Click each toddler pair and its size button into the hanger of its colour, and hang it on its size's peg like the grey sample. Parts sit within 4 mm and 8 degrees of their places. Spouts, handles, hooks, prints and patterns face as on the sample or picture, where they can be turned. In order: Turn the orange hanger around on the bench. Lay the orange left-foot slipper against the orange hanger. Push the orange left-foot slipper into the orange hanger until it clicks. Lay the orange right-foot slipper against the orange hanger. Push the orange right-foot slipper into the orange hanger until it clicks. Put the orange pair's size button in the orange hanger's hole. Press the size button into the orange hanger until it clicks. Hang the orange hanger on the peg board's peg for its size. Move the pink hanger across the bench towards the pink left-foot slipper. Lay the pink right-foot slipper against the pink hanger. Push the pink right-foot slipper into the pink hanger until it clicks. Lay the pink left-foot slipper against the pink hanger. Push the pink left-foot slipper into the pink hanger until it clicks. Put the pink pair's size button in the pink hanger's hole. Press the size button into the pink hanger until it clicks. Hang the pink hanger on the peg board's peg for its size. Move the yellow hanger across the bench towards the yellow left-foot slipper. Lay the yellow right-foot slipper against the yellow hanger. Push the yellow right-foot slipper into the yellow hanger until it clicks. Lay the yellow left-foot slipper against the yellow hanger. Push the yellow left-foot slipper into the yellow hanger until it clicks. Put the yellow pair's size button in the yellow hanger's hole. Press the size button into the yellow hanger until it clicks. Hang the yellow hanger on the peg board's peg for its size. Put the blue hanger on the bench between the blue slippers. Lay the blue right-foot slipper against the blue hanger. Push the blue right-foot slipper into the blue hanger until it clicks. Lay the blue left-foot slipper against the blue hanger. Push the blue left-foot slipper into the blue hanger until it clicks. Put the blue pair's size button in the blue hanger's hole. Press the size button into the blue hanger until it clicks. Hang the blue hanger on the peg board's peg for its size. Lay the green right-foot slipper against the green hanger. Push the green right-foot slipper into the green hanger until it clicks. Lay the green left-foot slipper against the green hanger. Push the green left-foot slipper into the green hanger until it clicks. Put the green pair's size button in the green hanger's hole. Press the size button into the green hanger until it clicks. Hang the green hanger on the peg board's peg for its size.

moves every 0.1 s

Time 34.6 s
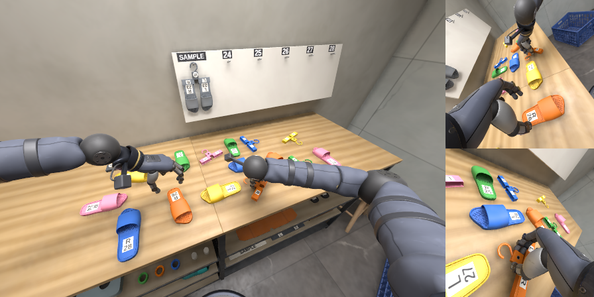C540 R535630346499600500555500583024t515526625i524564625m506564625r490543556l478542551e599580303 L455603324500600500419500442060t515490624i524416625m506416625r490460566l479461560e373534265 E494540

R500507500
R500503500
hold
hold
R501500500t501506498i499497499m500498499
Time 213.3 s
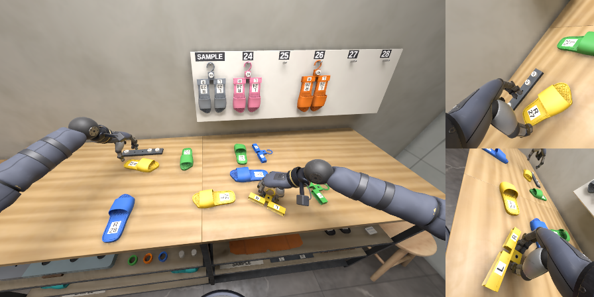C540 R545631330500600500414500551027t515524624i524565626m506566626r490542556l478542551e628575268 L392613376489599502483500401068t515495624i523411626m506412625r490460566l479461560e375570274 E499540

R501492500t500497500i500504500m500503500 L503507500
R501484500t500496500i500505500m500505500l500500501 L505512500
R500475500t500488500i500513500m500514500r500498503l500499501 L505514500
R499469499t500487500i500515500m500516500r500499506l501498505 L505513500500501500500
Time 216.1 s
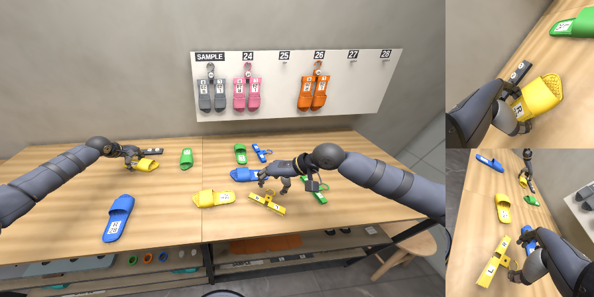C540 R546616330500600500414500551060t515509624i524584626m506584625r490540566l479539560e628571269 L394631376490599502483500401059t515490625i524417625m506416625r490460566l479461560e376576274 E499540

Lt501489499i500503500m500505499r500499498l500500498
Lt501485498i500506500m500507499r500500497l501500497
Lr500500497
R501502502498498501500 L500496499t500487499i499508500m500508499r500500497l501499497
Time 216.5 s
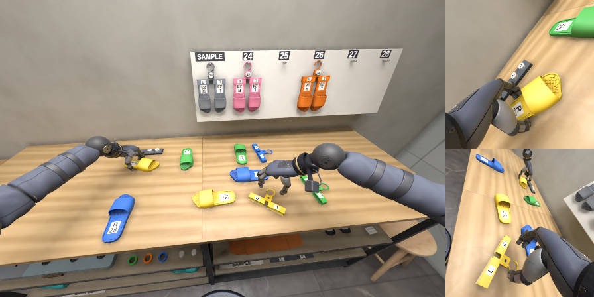C540 R546616330500600500414500551060t515509624i524584626m506584625r490540566l479539560e628571269 L394631376490599502483500401053t515486624i524417625m506418625r490460563l479461557e376576274 E499540

R501505505494496502500e497498507 L501488499i499509500r500500497
R502507507489494504500e493502512 L503476500500501500500m500508499r500500497l500500498
R503508509486492507500 L505466500500502499500r500500497l500500498
R503509509487492507500 L515465494499506499500
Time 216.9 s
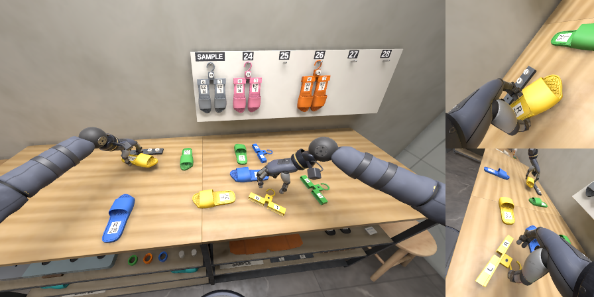C540 R546619332494599485410501544060t515509624i524584626m506584625r490540566l479539560e626572273 L395622376490599502482500402050t515485624i523420626m506421625r490460560l479461554e375573274 E499540

R502508507490494506500 L532473484499512499500t501488498i500505499m500505499r500499497l500499498
R501505504493496504500 L546482477499516499500
R500502502 L552489473499519499500t501486498i500507499m500507499l500499498
L554492472499521499500
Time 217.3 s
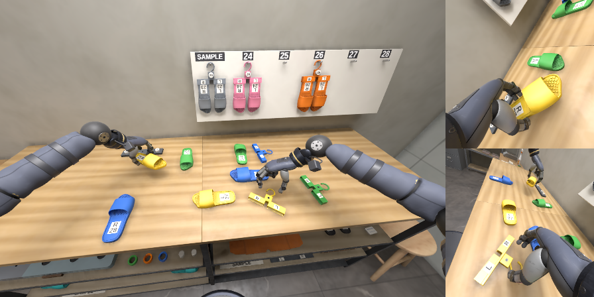C540 R546621334490596474407500537060t515509624i524584626m506584625r490540566l479539560e623575277 L416613365492600503457499410047t515483624i524420625m506421625r490459557l479459552e373571272 E499540

L553493473499523498500t501488499m500508499r499499499l500499499e500498501
L553493473499525498500e502498504
L554492473499526498500
L555493473499526498500m500506498r500498499
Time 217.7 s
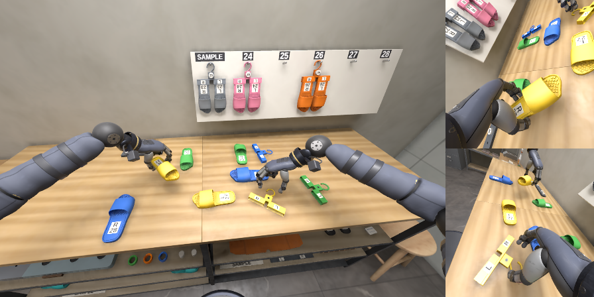C540 R546621334490596474407500538060t515509624i524584626m506584625r490540566l479539560e623575277 L439610354495600505427499432046t515483624i524422625m507423625r490458556l478459551e374571273 E499540

L554494473499527499500
L553496473499527499500
L554498473500527499500
L554502472500527499500e519506522
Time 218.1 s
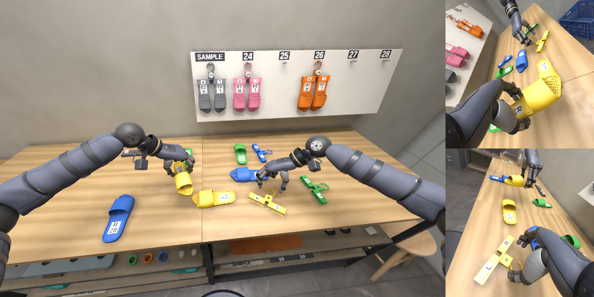C540 R546621334490596474407500538060t515509624i524584626m506584625r490540566l479539560e623575277 L463609342498600506406500467045t515483624i524422625m507423625r490457556l478459551e381574281 E499540

L553506472500527499500
L553508473501527499500
L553509473501526499500
L553509473501525499500
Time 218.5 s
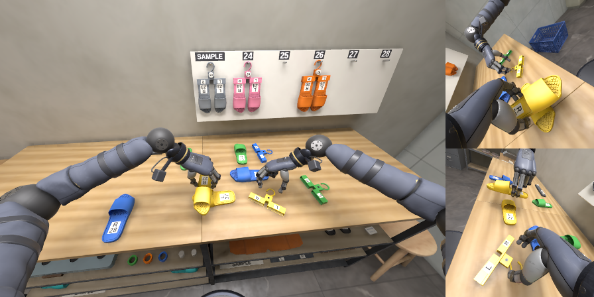C540 R546621334490596474407500538060t515509624i524584626m506584625r490540566l479539560e623575277 L486612329501600507400501507045t515482625i524422625m507423625r490457556l478459551e392578291 E499540

L553509473501524499500
L553509474501522499500e541508523
L552510474501520500500e542506521
L547508476501517500500
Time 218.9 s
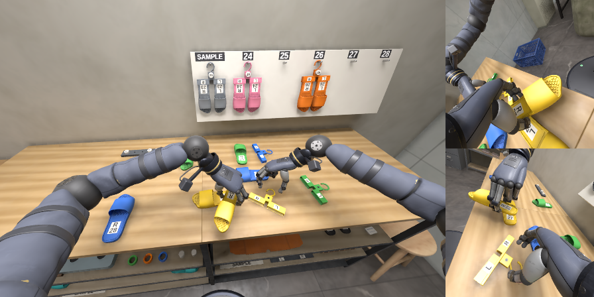C540 R546621334490596475407500538060t515509624i524584626m506584625r490540566l479539560e622575277 L506616319504600508407501535045t515482625i524422625m507423625r490457556l478459551e410582301 E499540

L540507479501514500500
L532505483501510499500
L522504488501506499500
L513502493501503500500
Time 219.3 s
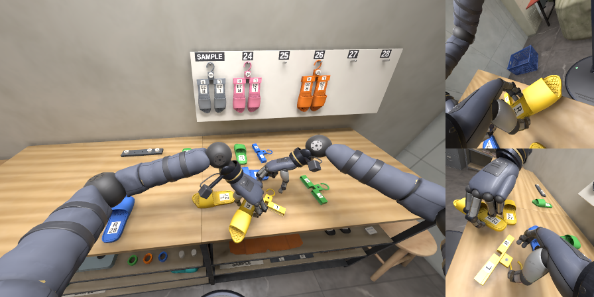C540 R546621334490596474407500538060t515509624i524584626m506584625r490540566l479539560e622575277 L521619312505599509414500551045t515482625i524422625m507423625r490457556l478459551e423584305 E499540

L505501497500502500500
hold
hold
Lt500488498m499505500
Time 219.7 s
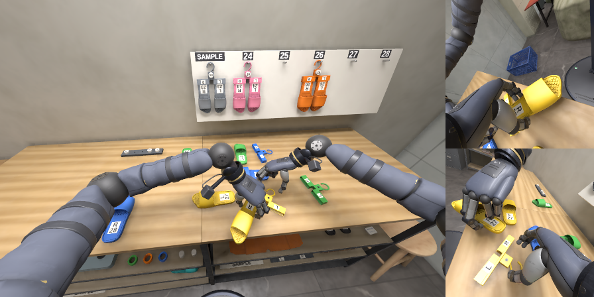C540 R546621334490596474407500538060t515509624i524584626m506584625r490540566l479539560e622575277 L522619311505599508414500552045t515482625i524422625m507423625r490457556l478459551e425584306 E499540

hold
R500501499 L500501500
R500507498 L501508500
R499514496 L502516500499500501500
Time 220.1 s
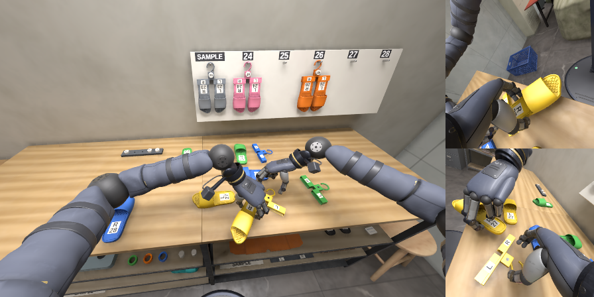C540 R546623334490596474407500538060t515509624i524584626m506584625r490540566l479539560e623575277 L522621311505600508414500552044t515482624i524422625m506423626r490457556l478459551e425585306 E499540

R498519495 L503522500498500502500
R499519495 L503523501498499502500
R499515497 L504517501
R499509498 L504511501499500501500
